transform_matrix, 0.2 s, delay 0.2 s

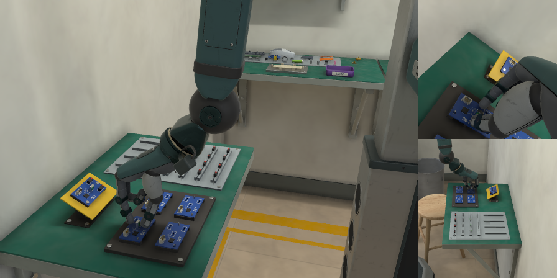R 113 -510 30, 12 -6 -99, -9 -99 5, 5, tips 15 33 124, 15 61 126, 7 44 74. Base. Camera 622 -257 427, -88 -22 -41, -25 97 0
matrix: 0.988 -0.094 0.121 0.113 -0.087 -0.995 -0.057 -0.510 0.126 0.045 -0.991 0.030; gripper: 0.005; thumb: 0.015 0.033 0.124; index: 0.015 0.061 0.126; middle: 0.007 0.044 0.074
base: 0.000 0.000 0.000

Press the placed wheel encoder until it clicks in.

matrix: 0.991 -0.081 0.109 0.114 -0.080 -0.997 -0.012 -0.505 0.110 0.004 -0.994 0.041; gripper: 0.004; thumb: 0.015 0.032 0.124; middle: 0.006 0.044 0.074
